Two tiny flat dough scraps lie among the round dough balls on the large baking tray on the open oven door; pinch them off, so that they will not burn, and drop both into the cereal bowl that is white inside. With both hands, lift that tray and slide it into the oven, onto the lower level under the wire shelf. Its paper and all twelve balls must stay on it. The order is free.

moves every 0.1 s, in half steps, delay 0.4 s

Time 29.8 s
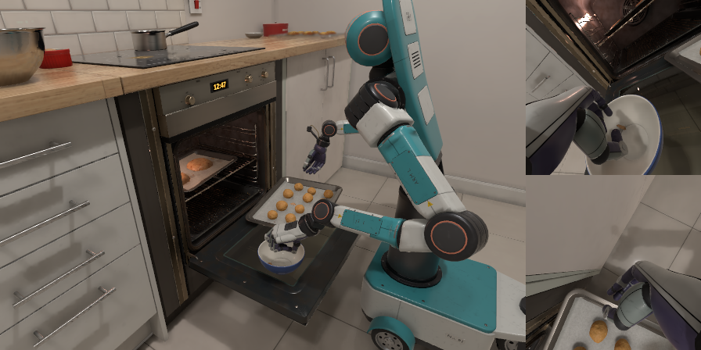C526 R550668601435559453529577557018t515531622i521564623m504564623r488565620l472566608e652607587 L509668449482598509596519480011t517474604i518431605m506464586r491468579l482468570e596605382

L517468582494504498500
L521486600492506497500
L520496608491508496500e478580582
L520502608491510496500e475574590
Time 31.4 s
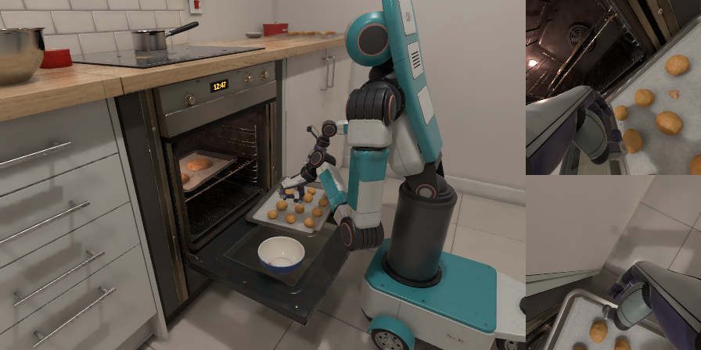C526 R550668601435559453529577557018t515531622i521564623m504564623r488565620l472566608e652607587 L523665520490599490592506461011t517474604i518431605m506464586r491468579l482468570e564641436

L508516535e476494527
L503506509
hold
hold
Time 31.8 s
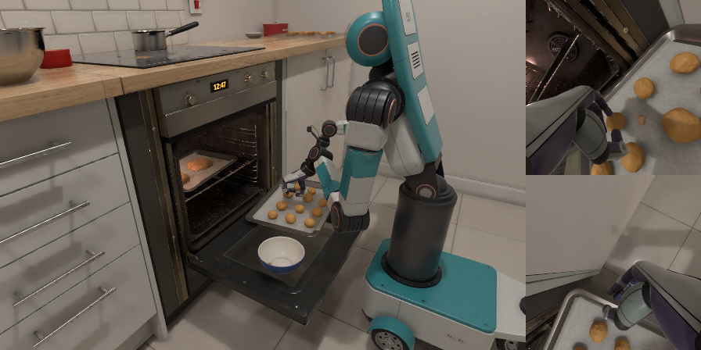C526 R550668601435559453529577557018t515531622i521564623m504564623r488565620l472566608e652607587 L527672541492598484590501456011t517474604i518431605m506464586r491468579l482468570e563641456

L503520499500504500500t500502500i500498500
L506538499500508500500
L504540498500506500500
L503532499500504500500
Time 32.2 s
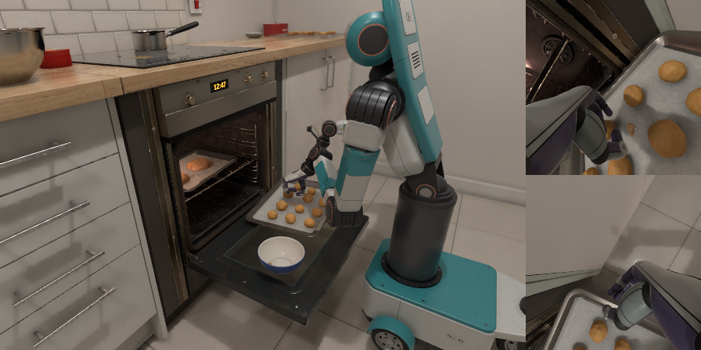C526 R550668601435559453529577557018t515531622i521564623m504564623r488565620l472566608e652607587 L529674546492598485590500456011t517474604i518431605m506464586r491468579l482468570e560640460

L500528500
L500524500
L501514498
L500504500
